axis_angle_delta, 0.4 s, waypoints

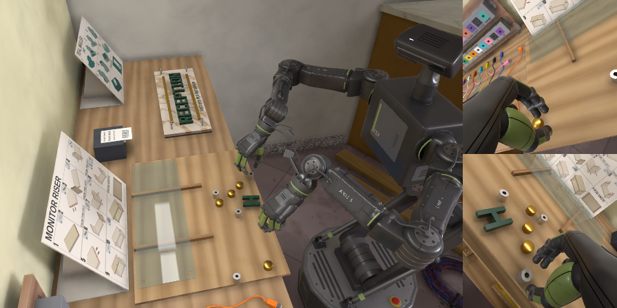R 520 -108 58, -1 0 -100, 94 33 -1, 33, tips 15 23 124, 23 70 126, 6 71 125, -10 40 66, -21 39 60. L 532 197 112, 0 0 -100, -97 -24 0, 18, tips 15 -30 124, 23 -63 126, 7 -63 125, -10 -40 66, -22 -39 59. Base. Camera 810 867 984, -17 -74 -65, -98 21 1

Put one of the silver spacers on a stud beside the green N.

right position: -0.4 0.5 -2.9; rotation: 0.42 -0.77 0.48 0.7; gripper: 3.3; thumb: 0.0 0.0 0.0; index: 0.0 0.0 0.0; middle: 0.0 0.0 0.0; ring: 0.0 0.0 0.0; little: 0.0 0.1 -0.1
left position: 0.0 0.0 0.0; gripper: 1.8; thumb: 0.0 0.0 0.0; index: 0.0 0.0 0.0; middle: 0.0 0.0 0.0; ring: 0.0 0.0 0.0; little: 0.1 0.0 -0.1
base: 0.0 0.0 0.0
